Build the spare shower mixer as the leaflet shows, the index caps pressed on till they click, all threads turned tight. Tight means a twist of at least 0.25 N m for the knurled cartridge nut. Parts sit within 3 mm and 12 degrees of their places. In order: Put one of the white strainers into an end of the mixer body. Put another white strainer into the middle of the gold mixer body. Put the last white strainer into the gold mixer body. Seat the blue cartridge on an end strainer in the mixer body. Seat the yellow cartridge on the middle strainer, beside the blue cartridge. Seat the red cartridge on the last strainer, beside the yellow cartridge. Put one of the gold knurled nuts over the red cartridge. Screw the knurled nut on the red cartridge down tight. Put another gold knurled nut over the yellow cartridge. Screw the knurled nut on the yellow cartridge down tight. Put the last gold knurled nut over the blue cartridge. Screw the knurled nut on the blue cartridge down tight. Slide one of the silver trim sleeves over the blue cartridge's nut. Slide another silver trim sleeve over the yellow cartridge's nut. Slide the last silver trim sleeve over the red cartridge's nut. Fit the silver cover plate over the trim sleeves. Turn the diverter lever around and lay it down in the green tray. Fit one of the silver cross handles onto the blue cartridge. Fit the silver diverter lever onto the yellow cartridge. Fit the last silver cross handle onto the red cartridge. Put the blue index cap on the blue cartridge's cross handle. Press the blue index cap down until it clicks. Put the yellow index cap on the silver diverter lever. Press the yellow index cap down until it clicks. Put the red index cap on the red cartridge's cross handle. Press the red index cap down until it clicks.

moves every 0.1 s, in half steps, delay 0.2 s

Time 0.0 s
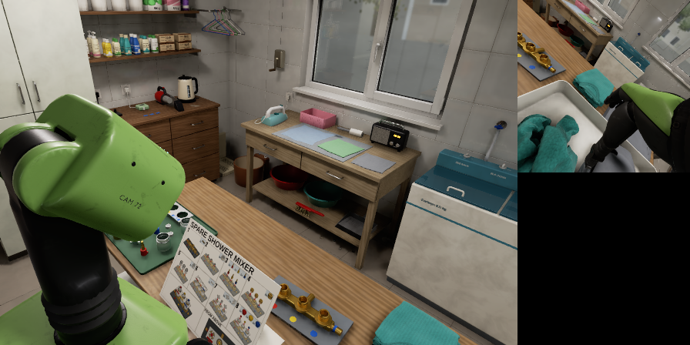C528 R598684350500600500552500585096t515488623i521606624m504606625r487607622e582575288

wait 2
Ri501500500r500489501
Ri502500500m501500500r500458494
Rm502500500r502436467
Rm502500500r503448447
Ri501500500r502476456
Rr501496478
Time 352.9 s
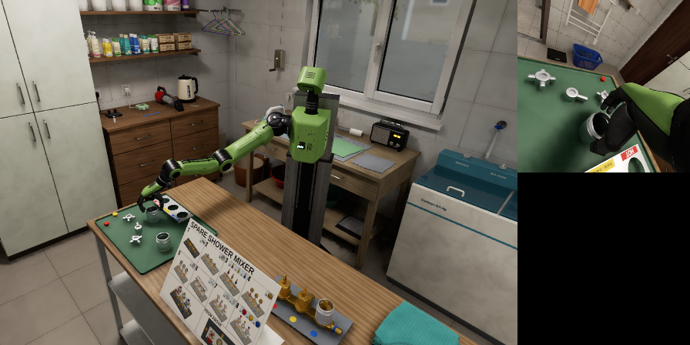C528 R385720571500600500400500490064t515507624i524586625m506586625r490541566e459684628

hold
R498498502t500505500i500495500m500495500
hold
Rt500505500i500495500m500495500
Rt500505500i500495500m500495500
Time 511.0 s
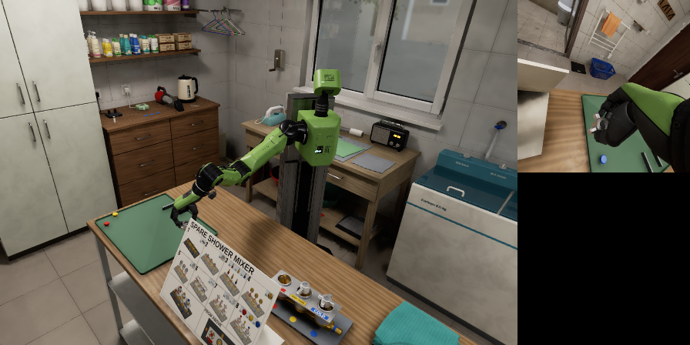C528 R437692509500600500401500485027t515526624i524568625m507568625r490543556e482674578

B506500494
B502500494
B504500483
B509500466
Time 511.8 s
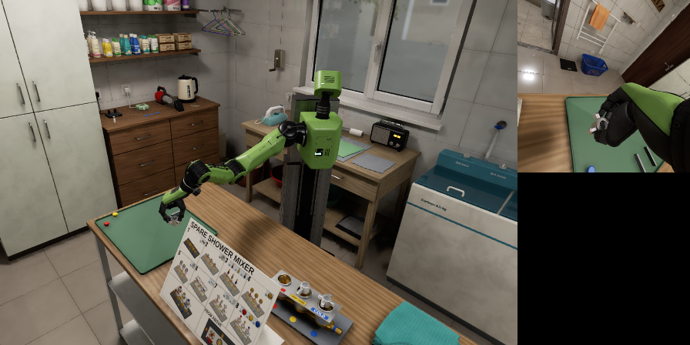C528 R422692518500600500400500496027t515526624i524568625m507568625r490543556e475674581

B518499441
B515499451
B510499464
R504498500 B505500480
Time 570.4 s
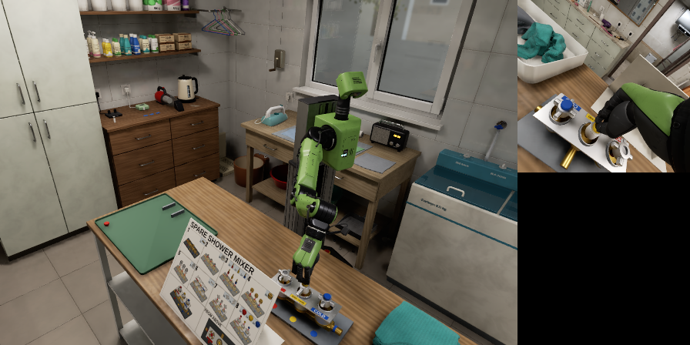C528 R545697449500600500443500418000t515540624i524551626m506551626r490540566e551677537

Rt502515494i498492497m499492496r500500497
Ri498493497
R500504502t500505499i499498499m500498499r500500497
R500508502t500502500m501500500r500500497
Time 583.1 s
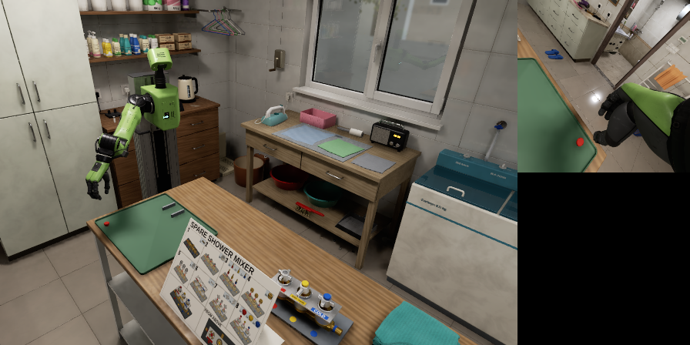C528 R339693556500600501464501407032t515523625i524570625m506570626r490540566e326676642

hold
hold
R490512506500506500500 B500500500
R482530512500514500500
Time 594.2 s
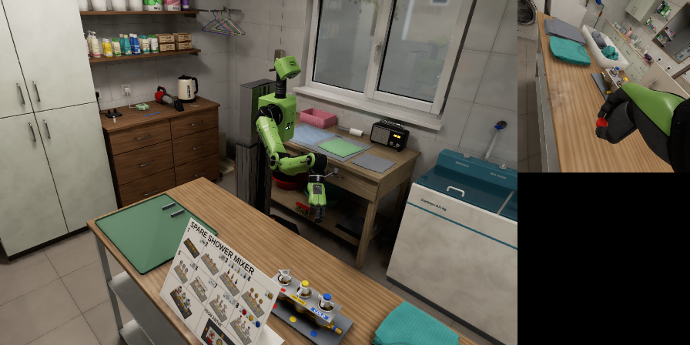C528 R563692522499600500494500400016t515533624i523564626m506564625r489543556e532674606

B561497458
B559497459
B557497461
B553498465
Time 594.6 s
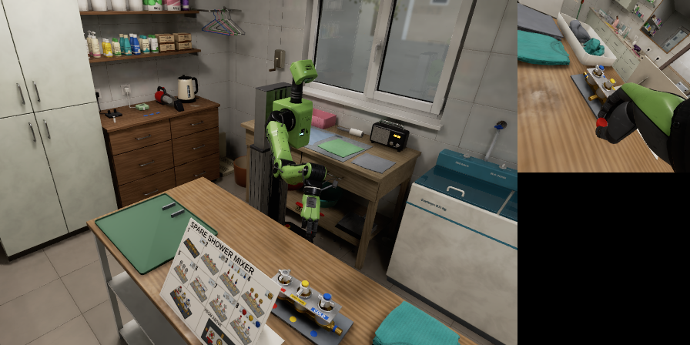C528 R554692500499600500480500402016t515533624i523564626m506564625r489543556e535674588

B549498468
B546498470
R500498502 B542499473
B538499476
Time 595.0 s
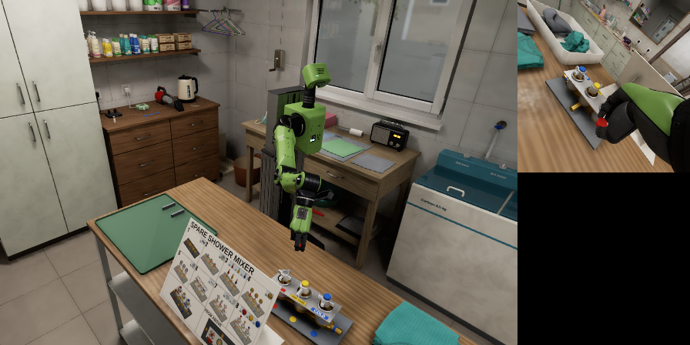C528 R543692482499600500468500405016t515533624i523564626m506564625r489543556e535674572

B534499478
B531499481
R500498502 B526500485
B522500488
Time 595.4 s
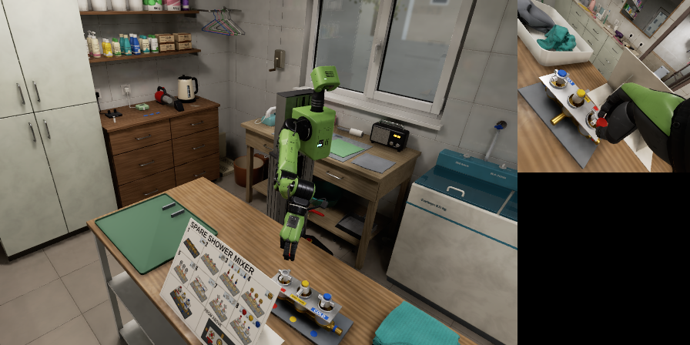C528 R534692471500600500460500408016t515533624i523564626m506564625r489543556e534674560

B517500490
R500498502 B513500492
B508500494
hold
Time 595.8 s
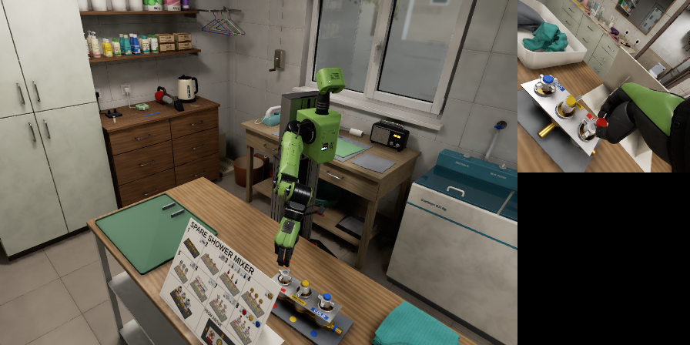C528 R530692464500600500456500410016t515533624i523564626m506564625r489543556e534674553

hold
hold
hold
hold
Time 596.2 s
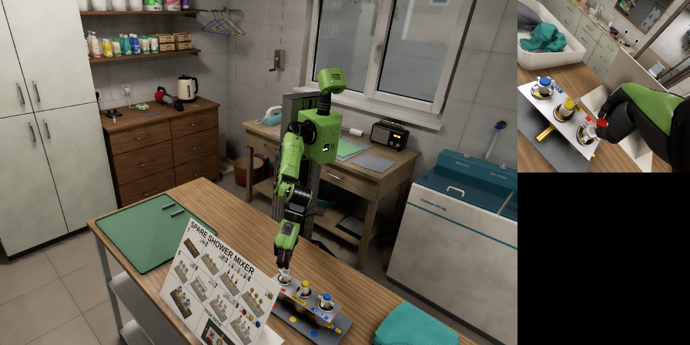C528 R530692462500600500455500411016t515533624i523564626m506564625r489543556e534674552

hold
hold
hold
Rt502513496m501494498
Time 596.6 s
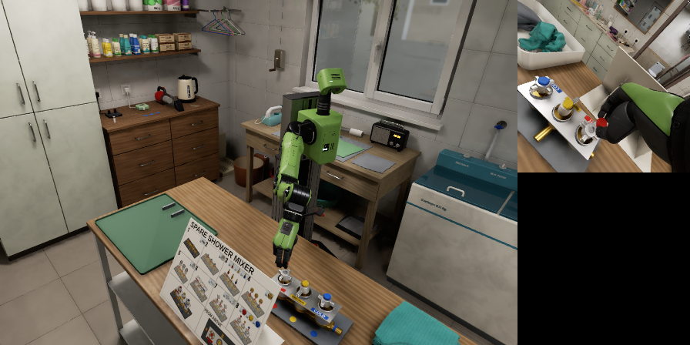C528 R529692462500600500455500411016t515533624i523564626m506564625r489543556e534674552

hold
hold
R504514498
R506532496
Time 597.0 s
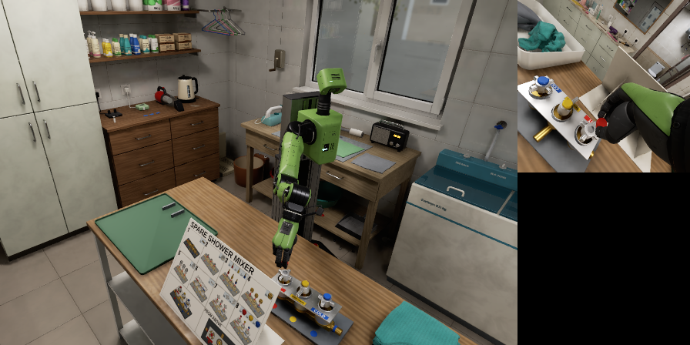C528 R529692463500600500455500411016t516533624i523564626m507564625r489543556e534674552

R506534496
R502522498
R500512500
hold
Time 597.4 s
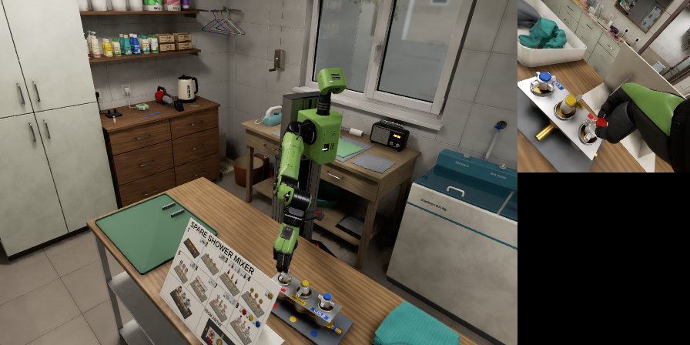C528 R530697462500600500455500411016t516533624i523564626m507564625r489543556e534676553

hold
hold
R502500502500502500500
R502500504
R502502504500502500500
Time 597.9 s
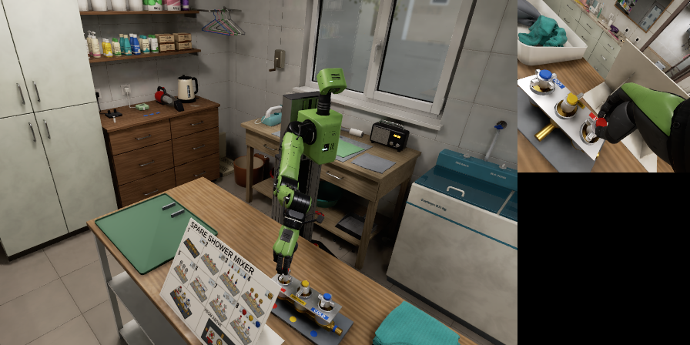C528 R530699462500600500455500411016t516533624i523564626m507564625r489543556e534676553

R502504502
R500506500
R500506500
R500504500
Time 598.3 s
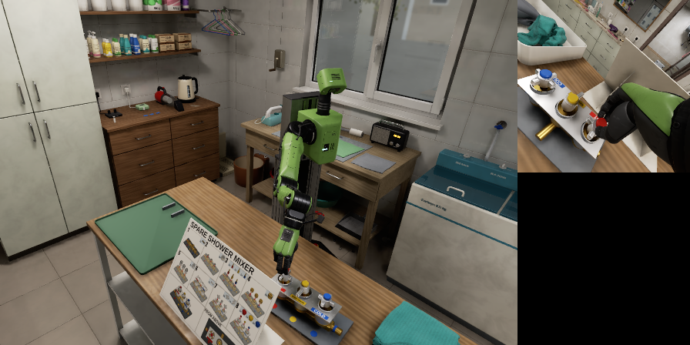C528 R530699462500600500454500411016t516533624i523564626m507564625r489543556e534677553

R500504500
hold
hold
R502500500
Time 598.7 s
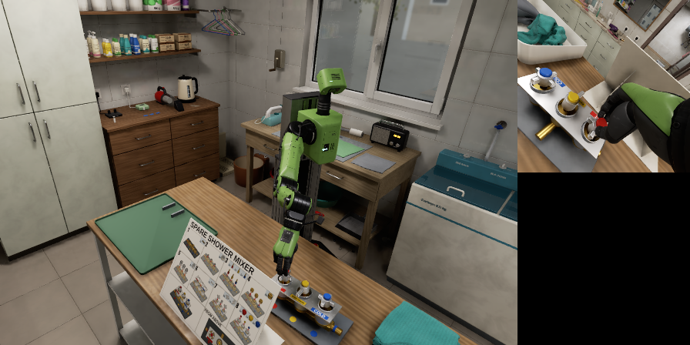C528 R530700462500600500454500411016t516533624i523564626m507564625r489543556e534678554

hold
hold
Rt500511496m499495498
Rt500505499i500498500m500498500
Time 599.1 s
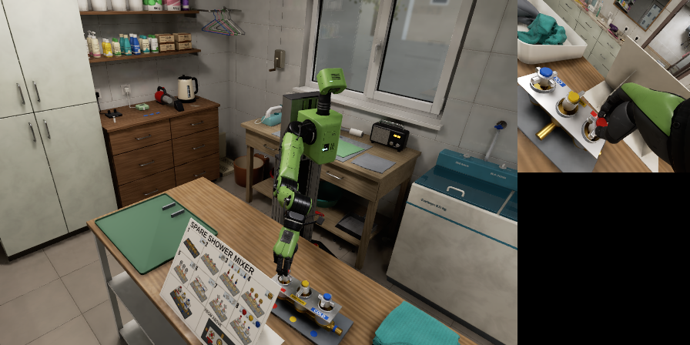C528 R530701462500600500454500411016t516533624i523564626m507564625r489543556e534678554

R500498500t500499500i500501500m500501500
R500494498t500498500i500502500m501502500
R498490498t500497500i500503500m500503500
R498488498500498500500t500497500i500504500m500504500
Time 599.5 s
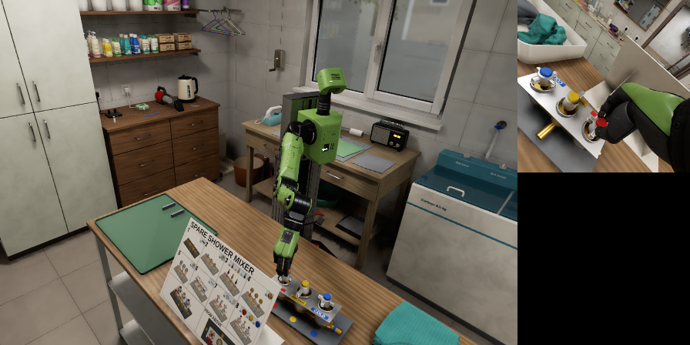C528 R530701462500600500454500411018t516532624i523565626m507565626r489543556e534678554

R498486496t500497500m500503500
R500486496t500497501m500501500r500498504
R500492498t500497501r501497506
Rm499500500r501498507
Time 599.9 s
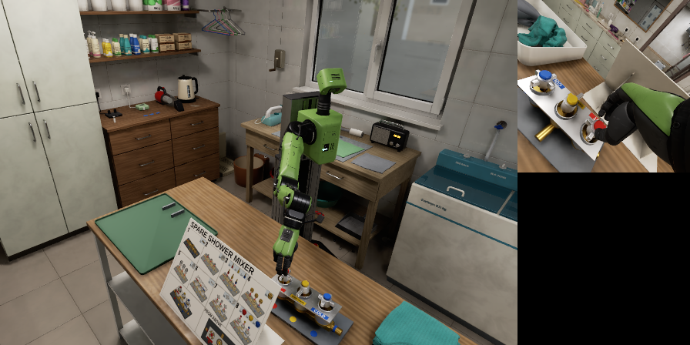C528 R530698462500600500455500411025t516529624i523568626m507569625r489543556e534676553

Rt500498500i501500500r500499506
Rt500506500i501494500m499495500r500500505
Rm500495500
Ri500493500m500495500
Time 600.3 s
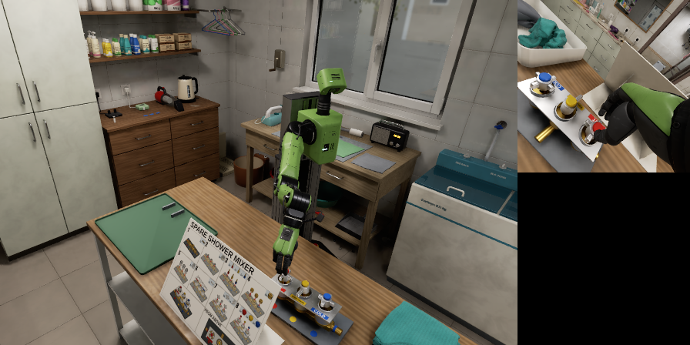C528 R530697461500600500455500411028t515526625i523569626m506569625r490541563e534675552

Rt500505500i500493500m500495500
Rt499505500i500493500m500495500
Rt499505500i500493500m500495500
Rt500506500i500493500m500495500
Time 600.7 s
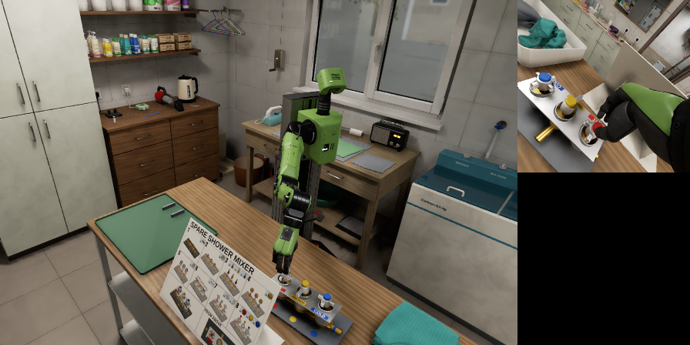C528 R530697461500600500455500411015t516532625i524561626m506563625r490541566e534675552

Rt500506500i500493500m500495500
Rt500506500m500495500
Rm500494500
Rt500504499i499498499m500499499
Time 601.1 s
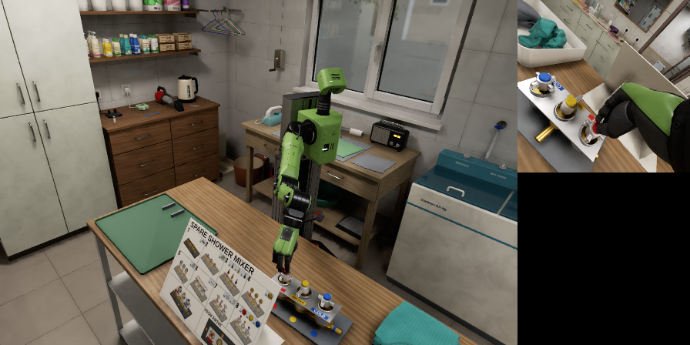C528 R530697461500600500455500411002t515539625i524553626m506557626r490541566e534675552

Rt501510497i499497499m500497498r500500498
Rt501509497r500500497
Rt501505498i500499499m500499499
Rm500499500r500500497
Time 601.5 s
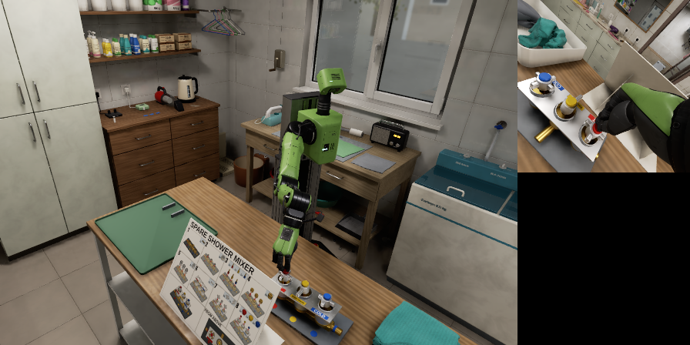C528 R530697461500600500455500411000t514542625i524549625m506553625r490541565e534675552

hold
hold
hold
Ri500501500
hold
